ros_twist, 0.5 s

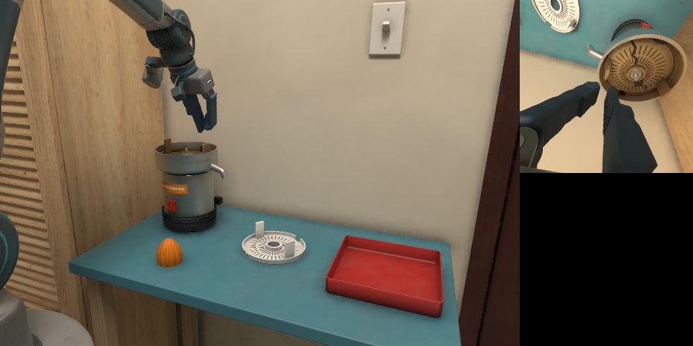R 652 -62 278, 42 -10 -90, 20 98 -2, 13. Camera -249 -461 439, 92 26 -28, 27 -96 0

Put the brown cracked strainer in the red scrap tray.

twist: {linear: {x: 0.005, y: 0.000, z: 0.001}, angular: {x: 0.02, y: -0.01, z: -0.03}}
gripper: {position: 0.013}
